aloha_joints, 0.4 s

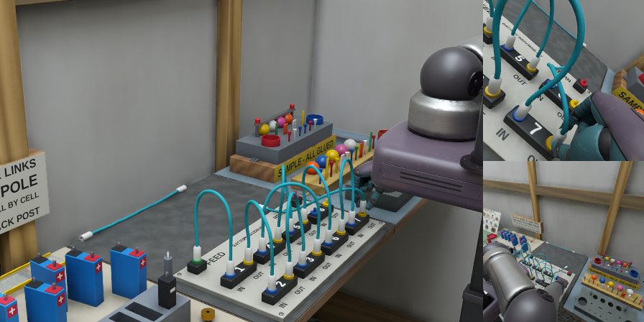R joints 110 78 38 125 -10 -3 -94, 277 -189 66, 5 8 -100, 98 18 6, 0, tips 16 38 124, 15 61 125, 7 44 64, -10 43 57, -22 42 51. Torso joints 888. Base. Camera -260 1218 714, 51 -79 -35, -83 -55 3
[1.927, 1.363, 0.664, 2.186, -0.177, -0.057, -1.646, 0.00, 0.016, 0.038, 0.124, 0.015, 0.061, 0.125, 0.007, 0.044, 0.064, -0.010, 0.043, 0.057, -0.022, 0.042, 0.051, 0.888, 0.000, 0.000, 0.000]

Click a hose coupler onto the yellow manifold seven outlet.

[1.921, 1.414, 0.643, 2.150, -0.198, -0.069, -1.658, 0.00, 0.018, 0.073, 0.105, 0.023, 0.024, 0.104, 0.007, 0.045, 0.063, -0.011, 0.043, 0.056, -0.022, 0.042, 0.050, 0.887, 0.000, 0.000, 0.000]
